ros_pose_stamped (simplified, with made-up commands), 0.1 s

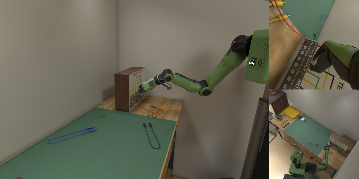R 607 -403 140, 35 -79 -50, 85 50 -19, 9, tips 15 30 124, 16 64 125, 6 43 74, -10 40 66. Base. Camera 781 705 478, -10 -95 -28, -99 11 1
pose: {position: {x: 0.6069, y: -0.4034, z: 0.1395}, orientation: {x: 0.387, y: 0.774, z: -0.319, w: 0.388}}
gripper: {position: 0.0086}
thumb: {thumb_x: 0.0151, thumb_y: 0.0299, thumb_z: 0.1245}
index: {index_x: 0.0155, index_y: 0.0637, index_z: 0.1251}
middle: {middle_x: 0.0059, middle_y: 0.0432, middle_z: 0.0740}
ring: {ring_x: -0.0101, ring_y: 0.0399, ring_z: 0.0660}
base: {forward: 0.0000, left: 0.0000, turn_left: 0.000}

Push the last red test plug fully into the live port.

pose: {position: {x: 0.5867, y: -0.4218, z: 0.1166}, orientation: {x: 0.459, y: 0.753, z: -0.263, w: 0.392}}
thumb: {thumb_x: 0.0150, thumb_y: 0.0300, thumb_z: 0.1245}
index: {index_x: 0.0154, index_y: 0.0639, index_z: 0.1251}
middle: {middle_x: 0.0058, middle_y: 0.0431, middle_z: 0.0739}
ring: {ring_x: -0.0101, ring_y: 0.0402, ring_z: 0.0656}
